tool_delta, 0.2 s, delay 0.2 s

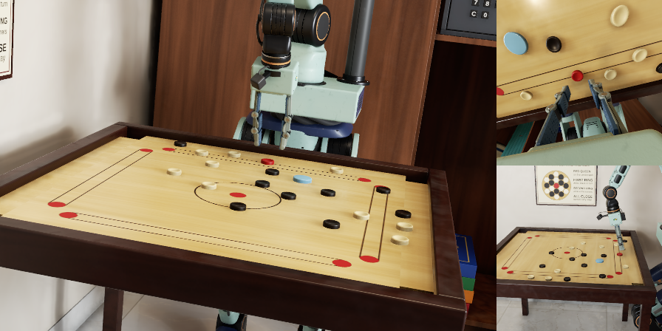R 91 367 1707, 6 97 25, -98 0 21, 46. Base. Camera 428, 3 25 97, 99 -11 0

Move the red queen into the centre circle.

R501500504500500500500 B500500500
